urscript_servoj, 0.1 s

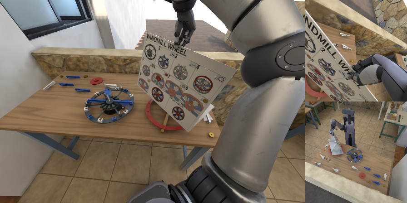R joints 160 31 35 59 -64 -110 77, 462 -307 401, -6 25 -97, 25 -93 -26, 0, tips 13 35 104, 20 44 105, 4 44 104, -9 37 47. Torso joints 682. Base. Head -26 46. Camera 123 -38 536, 63 -30 -72, -43 -90 0
servoj([2.7840, 0.5400, 0.6172, 1.0343, -1.1217, -1.9233, 1.3365])
rq_move(255)
set_thumb([0.013, 0.035, 0.104])
set_index([0.020, 0.044, 0.105])
set_middle([0.004, 0.044, 0.104])
set_ring([-0.009, 0.037, 0.047])
set_torso([0.682])
set_base([0.000, 0.000, 0.0000])
set_head([-0.4478, 0.7981])

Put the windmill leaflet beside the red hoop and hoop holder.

servoj([2.8333, 0.6238, 0.5839, 1.2419, -1.1248, -1.8472, 1.4448])
set_thumb([0.018, 0.067, 0.085])
set_index([0.016, 0.027, 0.097])
set_middle([0.003, 0.029, 0.096])
set_base([0.000, 0.000, -0.0004])
set_head([-0.4467, 0.7981])
